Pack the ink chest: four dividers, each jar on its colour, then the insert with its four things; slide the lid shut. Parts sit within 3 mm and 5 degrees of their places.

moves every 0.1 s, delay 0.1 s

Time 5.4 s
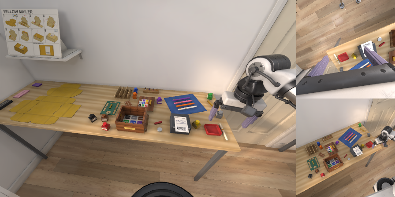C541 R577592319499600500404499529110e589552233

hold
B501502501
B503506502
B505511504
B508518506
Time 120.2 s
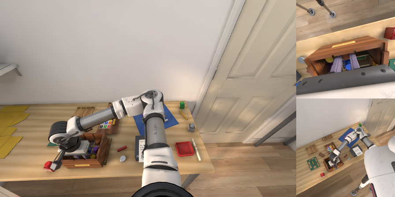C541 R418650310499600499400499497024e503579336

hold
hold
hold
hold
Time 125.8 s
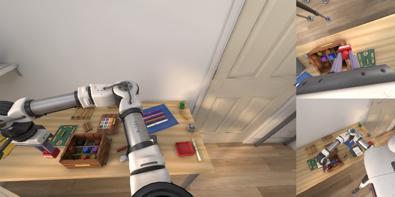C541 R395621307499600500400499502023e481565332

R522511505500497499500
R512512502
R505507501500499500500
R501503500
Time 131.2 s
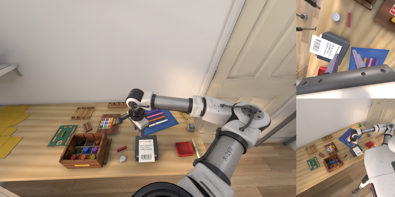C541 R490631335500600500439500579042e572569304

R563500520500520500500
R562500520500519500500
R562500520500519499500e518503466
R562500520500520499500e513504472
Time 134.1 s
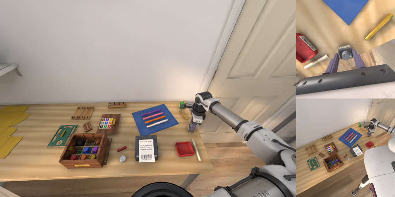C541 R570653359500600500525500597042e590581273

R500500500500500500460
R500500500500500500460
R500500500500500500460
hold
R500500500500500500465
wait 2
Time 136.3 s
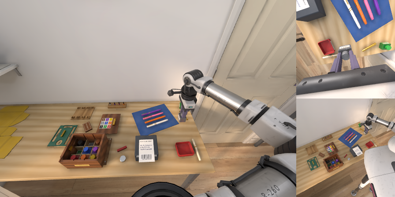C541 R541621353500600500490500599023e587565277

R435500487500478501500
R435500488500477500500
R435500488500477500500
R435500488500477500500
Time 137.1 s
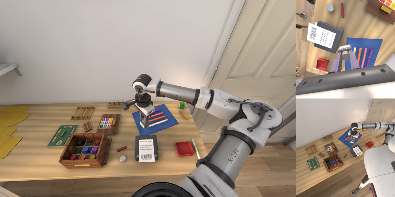C541 R487621344500600500432500573023e569563306

R435500488500477500500
R435499488500478500500
R435499487500478500500
R435500487500477501500
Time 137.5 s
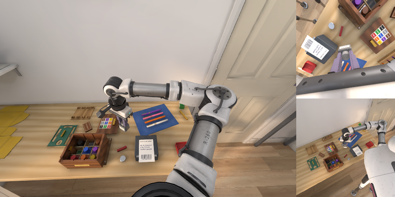C541 R461621339501600500412501548023e548562322

R435500488500477501500
R435500488500478500500
R437500488500479500500
R442502488500480501500
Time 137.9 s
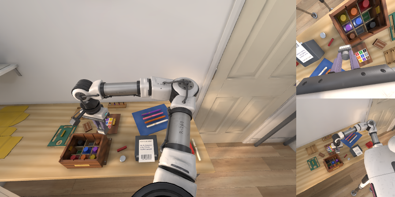C541 R434621334501600500402501518023e523562332

R453504491500483501500
R465507493500487500500
R478509496500492500500
R488511498500496500500
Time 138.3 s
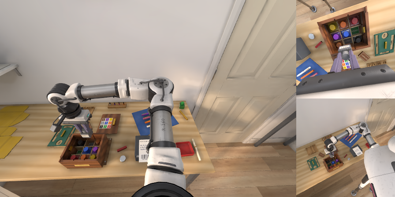C541 R419624331501600500400501498023e508565335

R495507499
hold
R500500500501500501500
hold
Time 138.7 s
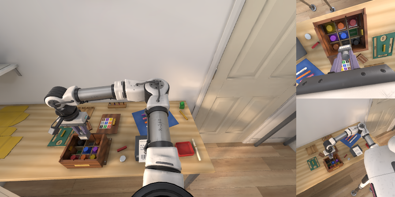C541 R417626331500600500400500497023e506566335

hold
R500505500
R500513500
R500523500e500515502
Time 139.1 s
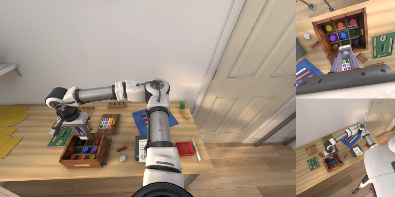C541 R417628331500600501400500497023e507567335

R500530500
R500532500
R500528500
R500524501
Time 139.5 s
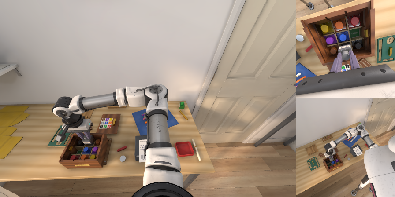C541 R417640331500600501400500497023e506574336

R500521501
R500519501
R500518501
R500514500
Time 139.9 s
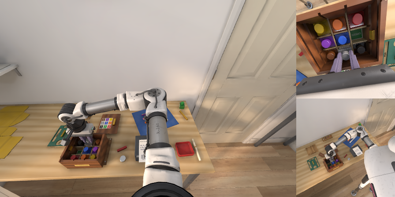C541 R417649331500600500400500497023e506578336

R501509500
R500504500
hold
hold
R500500500
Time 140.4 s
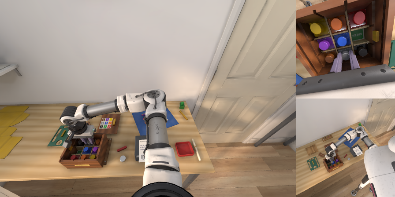C541 R417651331500600500400500497023e506579336

hold
hold
hold
R500500500500500500510
R500500500500500500504
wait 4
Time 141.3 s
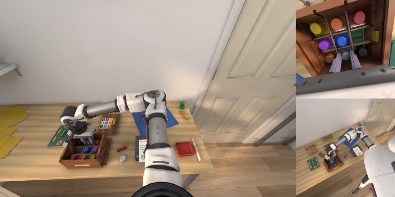C541 R417651331500600500400500497027e506579336

hold
R500494500
R500486500
R500473501
R502464501
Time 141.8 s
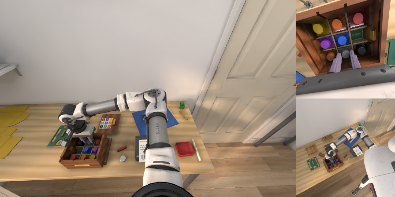C541 R417647331500600500400500497027e506577336

R508462505500501500500
R519469510500503500515
R535479520500505500500
R549488527499507500500
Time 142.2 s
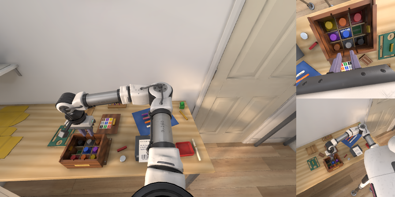C541 R425632335500600501400500501027e514569335

R557495532499508500500
R559499532500508500500
R560501533500507499500
R560500533500508499500
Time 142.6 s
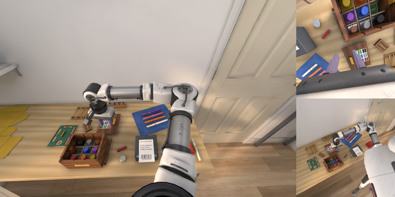C541 R449631348499600500401499512042e536568329

R560500533500508499500
R559500533500508500500
R559500533500508500500
R559500533500508500500
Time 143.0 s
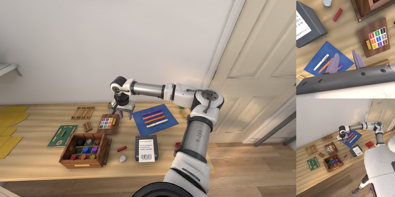C541 R473631361499600500403499523042e553569321

R560500533500508499500e527505481
R560500533500508499500
R559500532500508499500
R559500532500508500500
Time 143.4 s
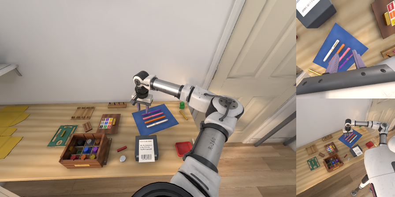C541 R495631373500600500405500532042e561570315

R559500532500508500500
R560500533500507499500
R559500533501507499500
R559500533501508500500
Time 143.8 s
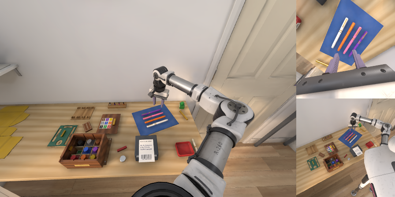C541 R522631387500600500410500543042e567571310

R559500533501508500500
R559500533500508499500
R558500533500508499500
R556502532500508499500
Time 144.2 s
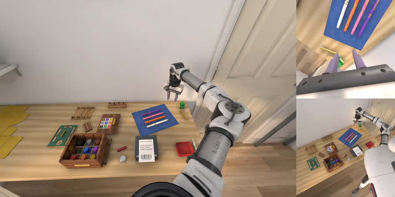C541 R544631399499600499415500552042e565572311

R548506527501506499500
R538511522501505499500
R526517516
R516521511500502499500
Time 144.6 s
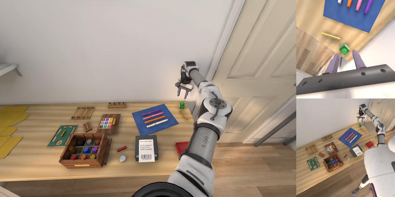C541 R563634409499600500420500560042e557575319

R508521506
R503517503
R501510502
hold
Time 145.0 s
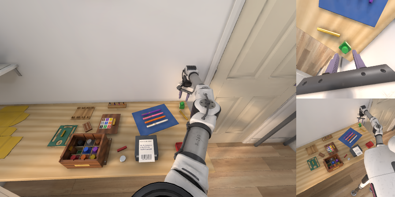C541 R566642411500600499420500561042e551580323

hold
hold
hold
R501506499500501500500
R502514499500502501500
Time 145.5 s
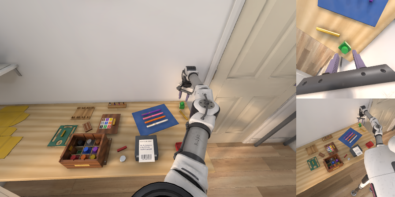C541 R566643411500600500420500561042e551580323

R502521499
R501522500
R500518499
R500513500
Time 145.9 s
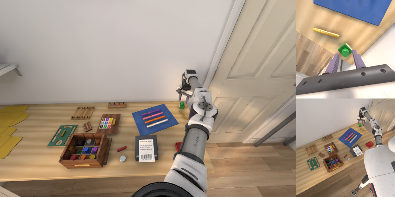C541 R567650411499600499422500562042e551583323

R501506500
R500502500500501500500
hold
R500500500
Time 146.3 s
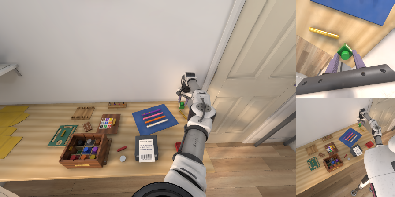C541 R567653411499600500422500563042e550585323

R500500500500500500460
R500500500500500500460
R500500500500500500460
hold
R500500500500500500472
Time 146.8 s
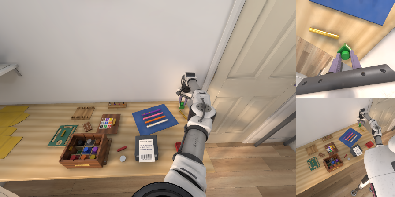C541 R567653411499600500422500563023e550585323

hold
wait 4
R500494500
R500485500
R500469500
